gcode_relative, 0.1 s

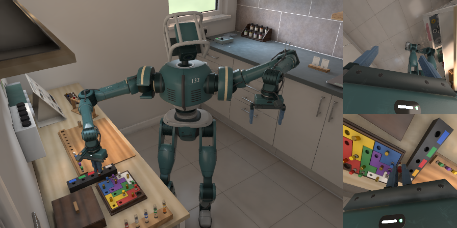R 455 -393 113, 0 0 -100, -18 -98 0, 12. L 345 380 355, 0 0 -100, 0 -100 0, 110. Base. Camera 1408 141 1013, -85 -14 -51, -14 99 -4

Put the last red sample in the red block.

T1 G91 G1 X18.1 Y21.5 Z0.4 A0.0 B0.0 C0.0 S8.0
